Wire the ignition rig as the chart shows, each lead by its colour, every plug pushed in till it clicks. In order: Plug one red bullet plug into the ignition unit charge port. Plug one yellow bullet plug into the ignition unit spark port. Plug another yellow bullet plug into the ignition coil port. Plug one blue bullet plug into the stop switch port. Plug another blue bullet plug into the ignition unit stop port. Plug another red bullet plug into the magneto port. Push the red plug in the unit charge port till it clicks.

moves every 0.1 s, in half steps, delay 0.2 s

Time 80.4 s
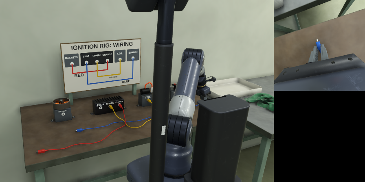C522 R611673622531594516545500410012e567581541

R489470501500464500500
R489472503500464500500
R488474505500462500500
R486476506500462500500
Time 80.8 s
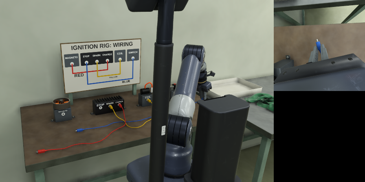C522 R609666622525594523567500426012e566576537

R481478507500464500500
R478482510500464500500
R476484512500462500500
R474490511502462501500
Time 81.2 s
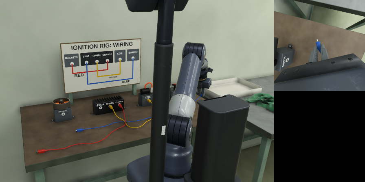C522 R605661624518594529585500447012e566573534

R474496511502462501500
R476498512500464500500
R476500512500464500500
R474502511500462500500
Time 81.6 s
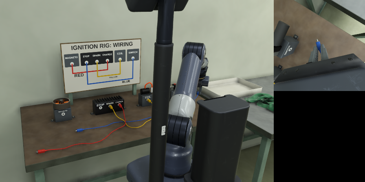C522 R600660627509594533596500474012e565573534

R476502512500464500500
R476502510500466500500
R476504510500466500500
R476504510502466501500
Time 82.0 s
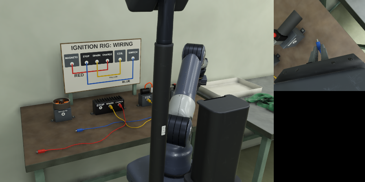C522 R595660630500594534600500501012e566575536

R477504508500468500500
R477504508500468500500
R475506507500468500500
R475506507500478500500
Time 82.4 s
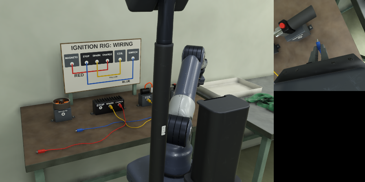C522 R589661632491594533596500527012e566577538

R474506505500486500500
R482504503500492500500
hold
hold
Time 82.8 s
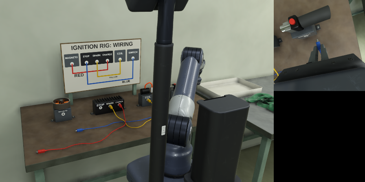C522 R584663634486594531591500541012e565580540

hold
hold
R480504490
R463512485502500501500
R457520489
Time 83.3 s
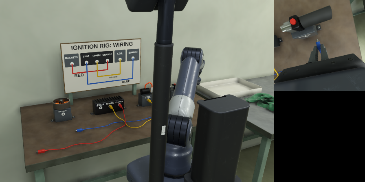C522 R584663634486594531591500541012e565580540

R459526496
R471518508
R481508515
R486502519
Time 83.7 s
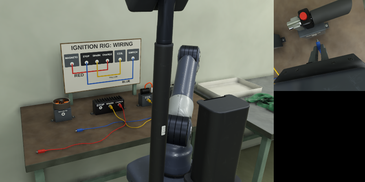C522 R575668632486594531591500542012e561578540

R491500516
R494498515
R492498519
R490498518
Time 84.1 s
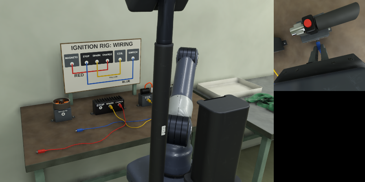C522 R573669636485594531591501542012e560580542

R490498518
R494498513
hold
hold
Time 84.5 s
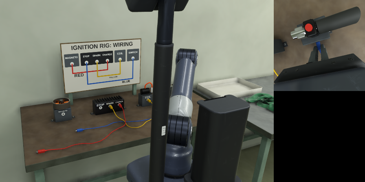C522 R572669637486594530591501542012e560582544

R497498503
R501498498
R501498496
hold
hold
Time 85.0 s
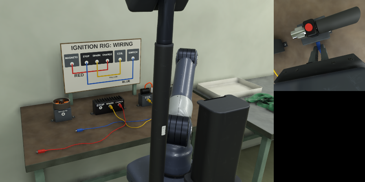C522 R572669637486594531591500542012e560582543

hold
hold
R501496496
hold
hold
R502496494500500500516
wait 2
